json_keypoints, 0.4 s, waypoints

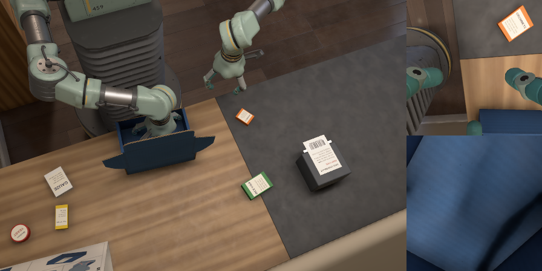R 536 13 863, 0 -1 -100, -100 0 0, 142, tips 0 -82 145, 75 44 143, -77 44 143. L 482 244 985, 0 0 -100, 90 44 0, 72, tips 0 44 147, 38 -22 147, -38 -22 147. Base. Camera 1010 -113 2024, -34 20 -92, 37 93 6
{"right": {"points": [536.4, 14.1, 982.7, 617.5, 13.6, 862.7, 455.4, 13.2, 862.6], "thumb": [0.0, -82.0, 145.0], "index": [75.2, 43.5, 143.4], "middle": [-76.7, 43.7, 143.5]}, "left": {"points": [481.9, 244.2, 1105.3, 523.0, 264.1, 985.3, 440.4, 224.2, 985.4], "thumb": [0.0, 43.7, 146.6], "index": [38.1, -22.1, 146.5], "middle": [-38.0, -22.0, 146.5]}, "base": [0.0, 0.0, 0.000]}

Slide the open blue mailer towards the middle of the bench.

{"right": {"points": [536.8, 14.2, 1005.5, 610.7, 13.8, 885.3, 462.4, 13.3, 885.7], "thumb": [0.0, -69.8, 146.7], "index": [61.0, 35.2, 146.9], "middle": [-61.8, 35.3, 146.6]}, "left": {"points": [499.4, 254.2, 1100.4, 553.1, 261.3, 980.2, 444.9, 246.9, 980.6], "thumb": [0.0, 52.6, 146.6], "index": [45.8, -26.3, 146.5], "middle": [-45.7, -26.1, 146.5]}, "base": [0.0, -0.1, 0.000]}
